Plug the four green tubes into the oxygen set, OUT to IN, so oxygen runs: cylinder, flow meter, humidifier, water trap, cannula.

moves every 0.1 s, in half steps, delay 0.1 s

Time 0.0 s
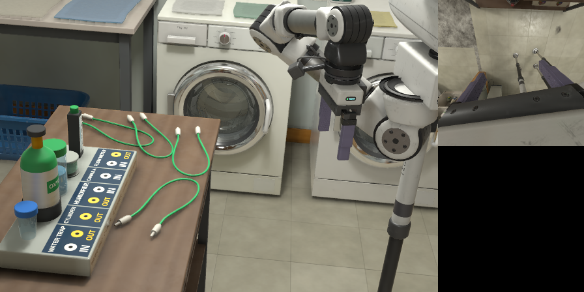C527 R560642547500600500484500599110e534614628

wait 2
R502502497498500496500
R508506491495500493500e498506503
R513508482492498486500e497508505
R519510476486498480500e497512510
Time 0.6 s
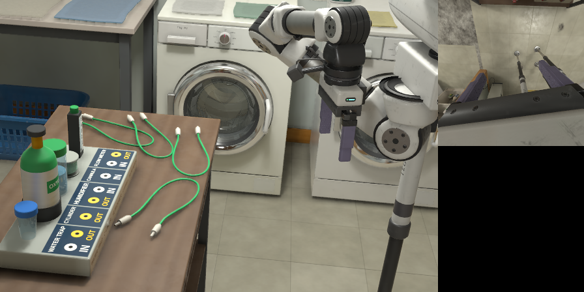C527 R561643545503600497484503599110e534615629

R523510469482500476500e493520512
R528510463479502469500e492524514
R532506456475502464500e492526514
R532498449470502460500e492530518
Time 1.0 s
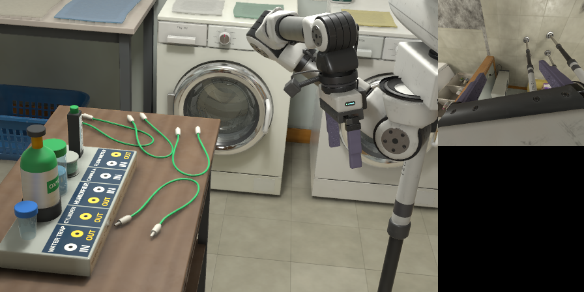C527 R566645539522596485486519597110e533618630

R531490444465506457500e491536520
R526480439463510453500e491540523
R519470435459514451500e491544523
R508458431457520447500e493546524
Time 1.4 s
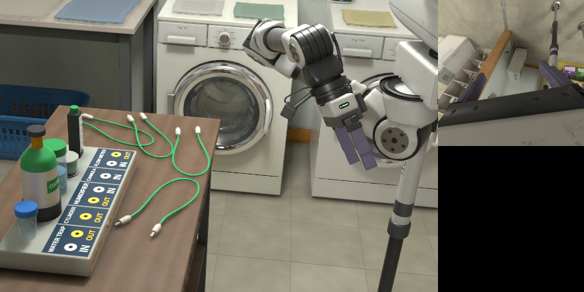C527 R572642527548579461500544590110e531625634

R493446429453526445500e494550526
R473438431453532445500e496552527
R450434436453536445500e497556526
R423434441456542444500e498558527
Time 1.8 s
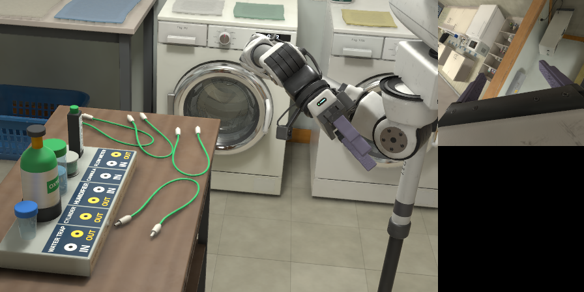C527 R569631513561540432536563569110e530634639

R398440449459548444500e500560528
R374450461462554443500e503560527
R354468473467560446500e505558526
R339490487473562447500e506562525
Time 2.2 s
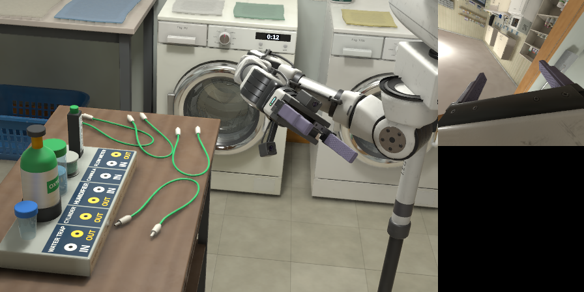C527 R547620504540496408578554532110e530645644

R332514502480564447500e508558521
R329538516485564447500
R335562529492564451500
R342584540498562452500e513554517
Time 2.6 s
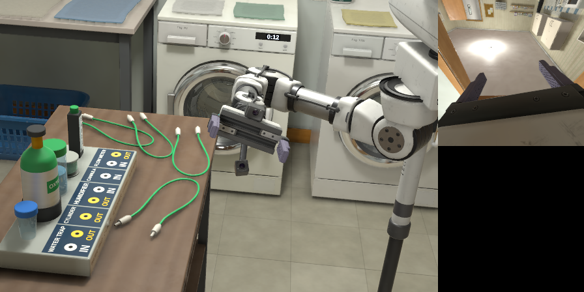C527 R513624504492477403596523487110e531657648

R358600549504560454500e513554514
R377616556508556454500e514554513
R397624561512552456500e514544513
R418624561514546460500e513536510
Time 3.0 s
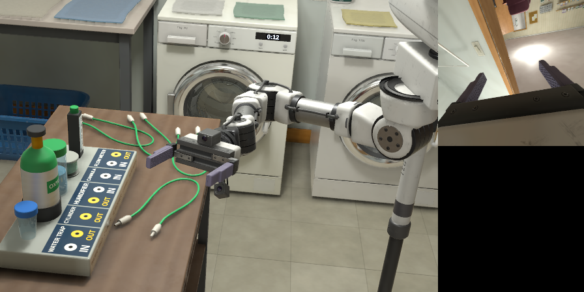C527 R485645515449489415586494449110e534668651

R437622560518540462500e512534507
R453614556517536466500e510530503
R470604552517530471500e510528503
R480592546515524474500e510524503
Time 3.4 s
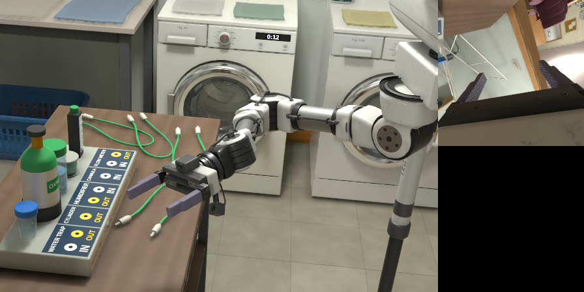C527 R473669527428514432565481427110e537676653

R488576540513520478500e508518502
R494560531511516481500e504514500
R499544522510510487500e503510499
R499526513507506492500
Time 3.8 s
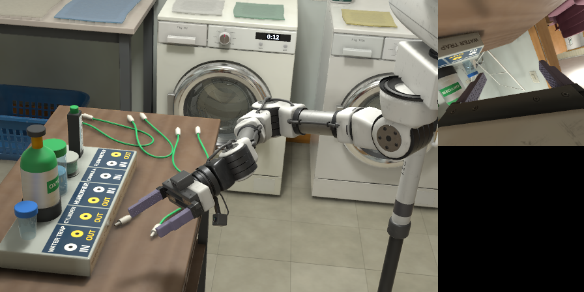C527 R471684534423531444552479417110e539680653

R499512506
hold
R500500500
hold
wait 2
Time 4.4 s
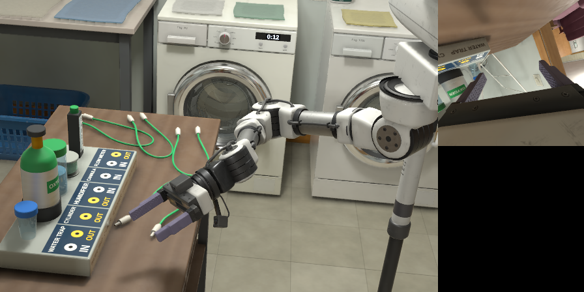C527 R470686535423534446550480416110e539681654

R510488527509498484478
R522476557519496467460
R538458585527506453460
R549454594531520444460
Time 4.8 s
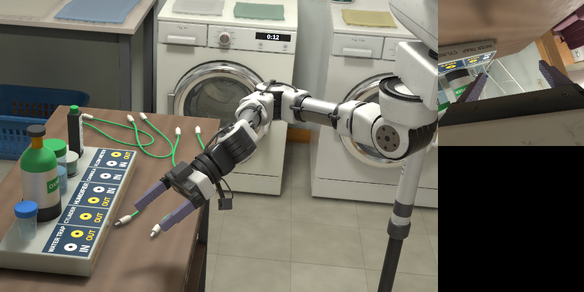C527 R473683543429548448548480415107e540670658

R558454587526542443460
R558458575520562449460
R554468559512578460465e487400458
R546476548506586469478e484412449
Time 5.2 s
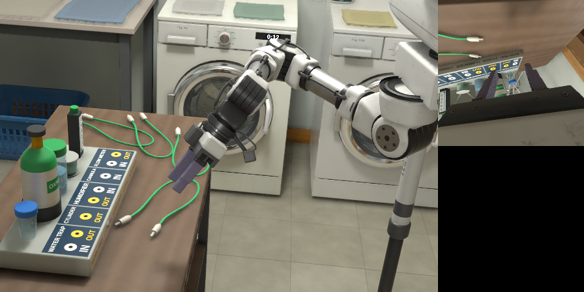C527 R485674559442579479511482402049e542643659

R539482537502590476500e479428441
R534488529499592481500e477444440
R530494524499594486500e477454440
R526500522497594489500e478466446
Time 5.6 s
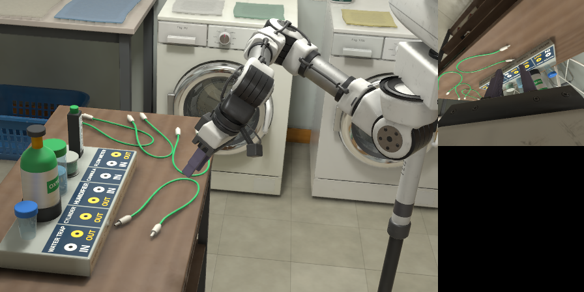C527 R493671566454588512449485415034e539628649

R523504520496592491500e482478452
R519508518495592493500e484486460
R517510515496592495500e483494465
R514512513496592495500e485496470
